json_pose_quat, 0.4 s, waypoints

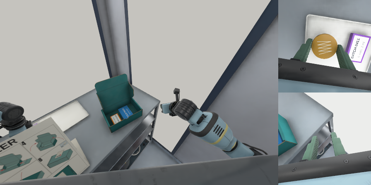R 484 -204 120, 71 8 -70, 12 -99 0, 32. L 367 573 57, -15 21 -97, 79 61 1, 59. Base. Head -5 42. Camera 95 -7 598, 74 -6 -67, -9 -100 0
{"right": {"position": [0.484, -0.204, 0.120], "rotation": [0.023, -0.921, -0.055, -0.384], "gripper": 0.032}, "left": {"position": [0.367, 0.573, 0.057], "rotation": [0.117, -0.435, -0.890, -0.061], "gripper": 0.059}, "base": [0.000, 0.000, 0.000], "head": [-0.086, 0.734]}

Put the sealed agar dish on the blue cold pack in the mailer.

{"left": {"position": [0.407, 0.537, 0.119], "rotation": [0.116, -0.496, -0.858, -0.070], "gripper": 0.057}}
